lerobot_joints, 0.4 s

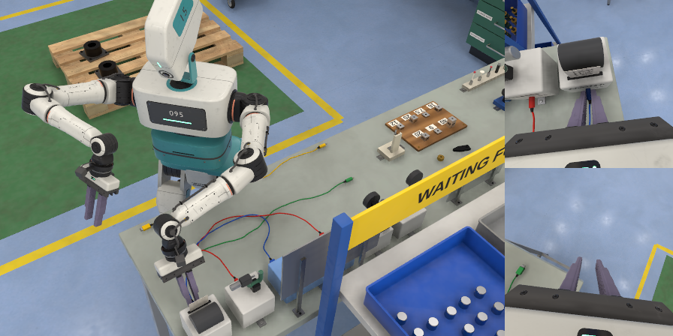R joints 117 33 -106 108 -94 86 -82, 508 -164 137, 38 -17 -91, -42 -91 0, 34. L joints 100 15 -110 57 82 -80 89, 668 211 52, 29 31 -91, 72 -70 -1, 12. Torso joints 309. Base. Camera 1394 583 1412, -68 -18 -71, -24 97 -1
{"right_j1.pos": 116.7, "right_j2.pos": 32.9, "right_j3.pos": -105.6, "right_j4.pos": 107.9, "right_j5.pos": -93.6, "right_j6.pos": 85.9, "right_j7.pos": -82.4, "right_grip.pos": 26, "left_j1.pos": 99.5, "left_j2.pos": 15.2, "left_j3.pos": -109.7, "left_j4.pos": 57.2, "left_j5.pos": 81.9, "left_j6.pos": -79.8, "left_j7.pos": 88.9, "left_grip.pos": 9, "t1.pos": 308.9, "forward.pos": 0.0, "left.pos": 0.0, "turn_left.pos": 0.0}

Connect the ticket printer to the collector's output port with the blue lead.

{"right_j1.pos": 116.6, "right_j2.pos": 32.7, "right_j3.pos": -105.6, "right_j4.pos": 107.6, "right_j5.pos": -93.6, "right_j6.pos": 85.9, "right_j7.pos": -82.5, "right_grip.pos": 26, "left_j1.pos": 99.5, "left_j2.pos": 15.4, "left_j3.pos": -110.0, "left_j4.pos": 57.4, "left_j5.pos": 80.4, "left_j6.pos": -79.4, "left_j7.pos": 89.8, "left_grip.pos": 0, "t1.pos": 308.9, "forward.pos": 0.0, "left.pos": 0.0, "turn_left.pos": 0.0}
